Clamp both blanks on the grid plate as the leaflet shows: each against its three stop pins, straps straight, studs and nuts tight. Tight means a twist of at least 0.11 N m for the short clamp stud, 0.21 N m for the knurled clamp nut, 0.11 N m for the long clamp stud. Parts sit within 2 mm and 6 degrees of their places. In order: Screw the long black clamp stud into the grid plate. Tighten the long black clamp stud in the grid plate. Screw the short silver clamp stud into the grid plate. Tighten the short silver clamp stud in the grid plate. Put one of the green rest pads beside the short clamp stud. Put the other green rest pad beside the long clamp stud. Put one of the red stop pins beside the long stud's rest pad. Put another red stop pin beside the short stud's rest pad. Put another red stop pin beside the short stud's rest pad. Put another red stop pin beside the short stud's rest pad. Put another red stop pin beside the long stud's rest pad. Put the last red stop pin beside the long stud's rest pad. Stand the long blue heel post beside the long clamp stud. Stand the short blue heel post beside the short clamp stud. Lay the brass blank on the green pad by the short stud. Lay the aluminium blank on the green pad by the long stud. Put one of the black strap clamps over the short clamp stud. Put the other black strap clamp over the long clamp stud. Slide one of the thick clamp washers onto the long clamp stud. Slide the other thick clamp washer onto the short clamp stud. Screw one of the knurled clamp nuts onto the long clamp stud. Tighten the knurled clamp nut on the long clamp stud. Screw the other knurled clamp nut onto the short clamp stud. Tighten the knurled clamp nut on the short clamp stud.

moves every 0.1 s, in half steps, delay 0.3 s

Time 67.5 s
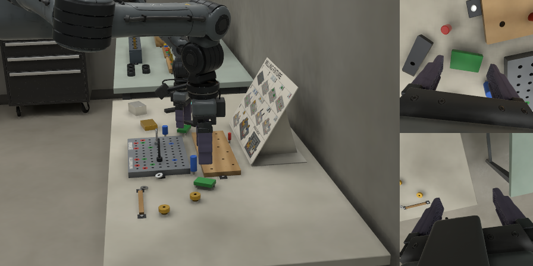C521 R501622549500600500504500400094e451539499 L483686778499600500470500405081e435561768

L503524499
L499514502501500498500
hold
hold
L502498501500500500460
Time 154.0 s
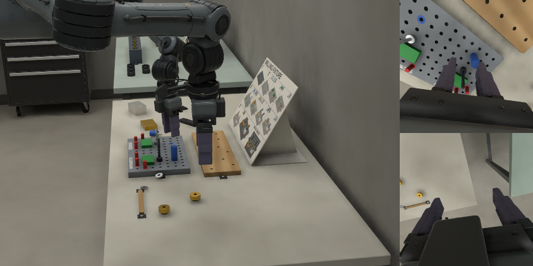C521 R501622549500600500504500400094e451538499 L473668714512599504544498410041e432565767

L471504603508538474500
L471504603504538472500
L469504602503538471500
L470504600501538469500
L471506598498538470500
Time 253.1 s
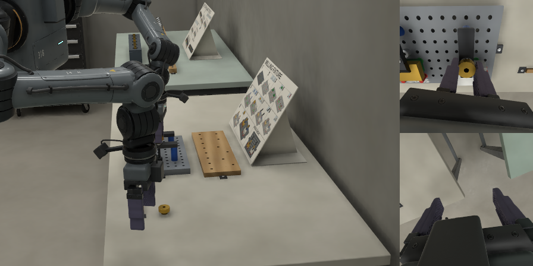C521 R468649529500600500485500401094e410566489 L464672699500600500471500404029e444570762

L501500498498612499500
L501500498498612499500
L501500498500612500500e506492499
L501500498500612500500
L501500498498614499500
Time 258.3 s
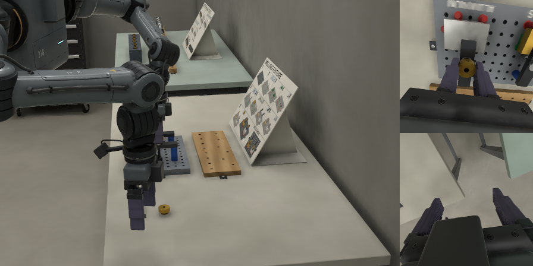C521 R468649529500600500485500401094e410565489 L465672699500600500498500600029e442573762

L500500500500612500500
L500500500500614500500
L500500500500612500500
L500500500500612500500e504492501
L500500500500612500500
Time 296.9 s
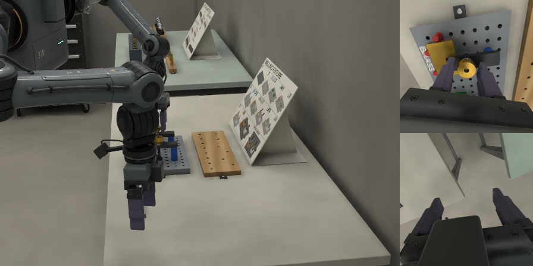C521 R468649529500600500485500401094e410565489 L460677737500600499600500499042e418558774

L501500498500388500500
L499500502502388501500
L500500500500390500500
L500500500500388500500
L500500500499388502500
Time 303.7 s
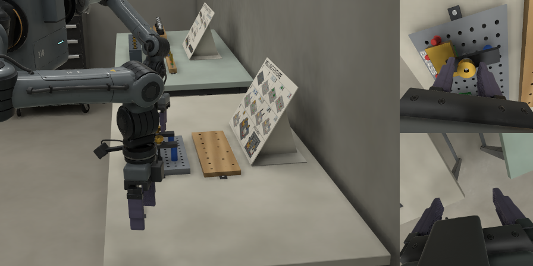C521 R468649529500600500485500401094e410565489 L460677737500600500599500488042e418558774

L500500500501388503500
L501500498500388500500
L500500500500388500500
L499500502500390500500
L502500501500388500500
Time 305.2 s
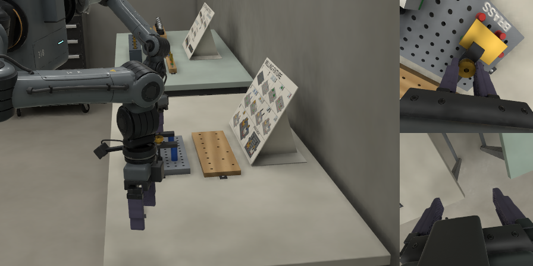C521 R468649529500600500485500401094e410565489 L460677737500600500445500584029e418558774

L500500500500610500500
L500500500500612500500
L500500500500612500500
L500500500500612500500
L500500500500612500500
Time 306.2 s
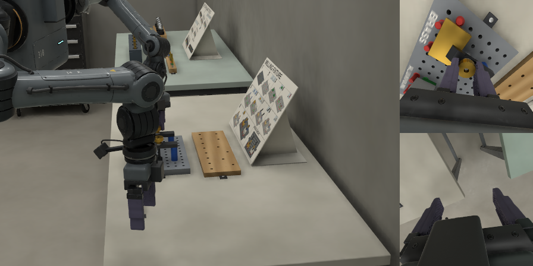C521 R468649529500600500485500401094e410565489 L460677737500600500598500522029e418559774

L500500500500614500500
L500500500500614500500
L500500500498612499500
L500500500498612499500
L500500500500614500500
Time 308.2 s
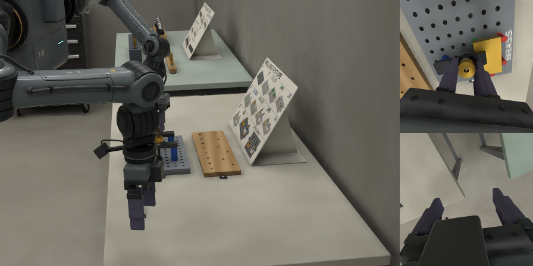C521 R468649529500600500485500401094e410565489 L460677737500600500404500529030e418558774

hold
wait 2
L500498500
L500482500
L500462500
L502442501
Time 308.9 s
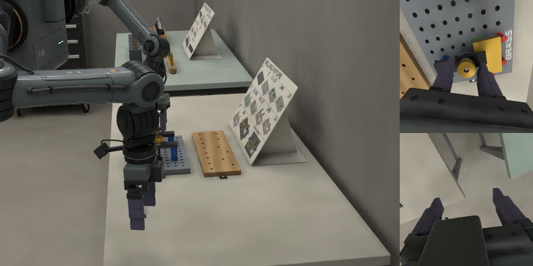C521 R468649529500600500485500401094e410565489 L460677737500600500405500530042e418558774

L500426500e483444501
L500420500e479442498
L500422500e482440495
L500436500e488450492
L500454500
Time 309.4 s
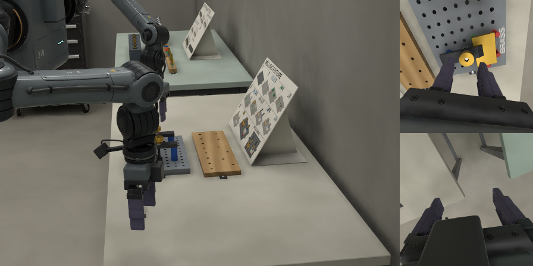C521 R468649529500600500485500401094e410565489 L460660737501600500405501530042e415545774

L500476500
hold
hold
hold
hold
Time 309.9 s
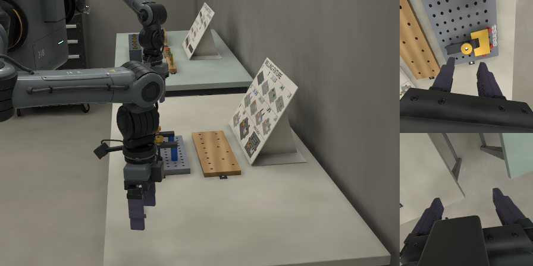C521 R468649529500600500485500401094e410565489 L460650737500600500405500530042e412536772

hold
hold
hold
hold
hold
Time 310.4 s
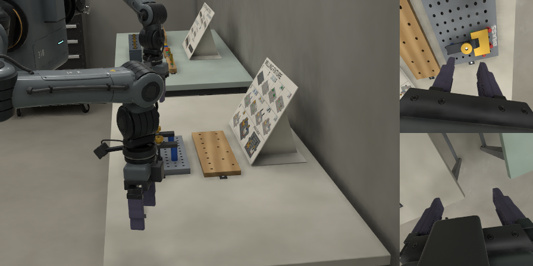C521 R468649529500600500485500401094e410565489 L460650737500600500405500530042e413536772

hold
hold
hold
hold
hold
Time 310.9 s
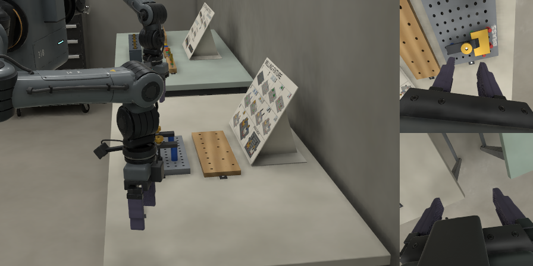C521 R468649529500600500485500401094e410565489 L460650737500600500405500530042e413536772

done
